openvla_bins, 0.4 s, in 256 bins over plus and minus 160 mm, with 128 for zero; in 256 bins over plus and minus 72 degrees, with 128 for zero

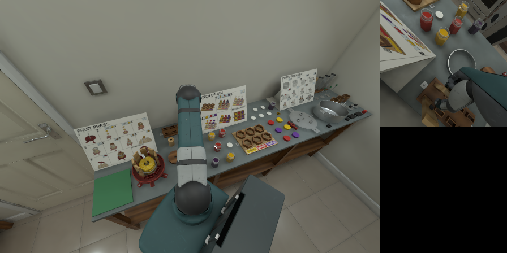R -18 -55 1108, -22 11 97, 30 95 -4, 5, tips 15 34 124, 23 52 76, 5 55 80. Base. Head -53 49. Camera 902, 0 -66 -75

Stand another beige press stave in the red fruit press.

128 128 128 128 128 128 0 130 145 123 128 128 128 128 128 128 128 128 128 128 128
